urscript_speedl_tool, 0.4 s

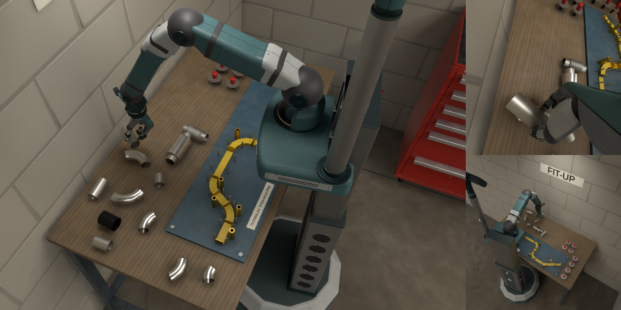R -358 1194 972, -52 80 -31, 69 60 40, 18, tips 16 23 124, 16 68 125, 6 45 63. Base. Camera 2162, 0 80 60, 100 0 0

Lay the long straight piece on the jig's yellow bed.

speedl(in_tool([-0.003, -0.003, 0.000, 0.00, 0.00, 0.00]), a=5)
rq_move(247)
set_thumb([0.000, 0.000, 0.000])
set_index([0.000, 0.000, 0.000])
set_middle([0.000, 0.000, 0.000])
set_base([0.010, 0.000, -0.086])
